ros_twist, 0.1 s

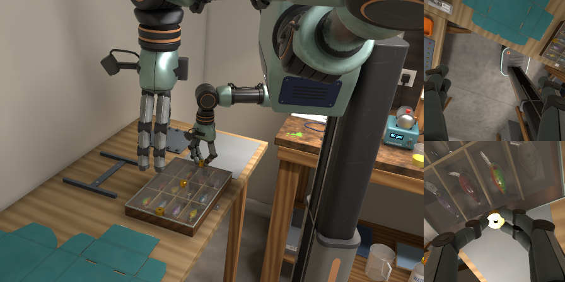R 256 -303 55, 0 0 -100, 76 -65 0, 14, tips 0 -16 144, 12 15 146, -12 15 146. L 314 326 461, 0 0 -100, 0 -100 0, 126, tips 0 75 145, 12 -74 147, -12 -74 147. Base. Camera 230 903 763, 0 -89 -46, -100 -3 7

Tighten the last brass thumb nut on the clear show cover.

right_twist: {linear: {x: 0.000, y: 0.000, z: 0.000}, angular: {x: 0.00, y: -0.01, z: -2.04}}
right_gripper: {position: 0.000}
right_thumb: {thumb_x: 0.000, thumb_y: 0.020, thumb_z: -0.020}
right_index: {index_x: 0.000, index_y: -0.019, index_z: -0.010}
right_middle: {middle_x: 0.000, middle_y: -0.020, middle_z: -0.010}
left_twist: {linear: {x: 0.000, y: 0.000, z: 0.000}, angular: {x: 0.00, y: 0.00, z: 0.00}}
left_gripper: {position: 0.126}
left_thumb: {thumb_x: 0.000, thumb_y: 0.000, thumb_z: 0.000}
left_index: {index_x: 0.000, index_y: 0.000, index_z: 0.000}
left_middle: {middle_x: 0.000, middle_y: 0.000, middle_z: 0.000}
cmd_vel: {linear: {x: 0.000, y: 0.000}, angular: {z: 0.00}}
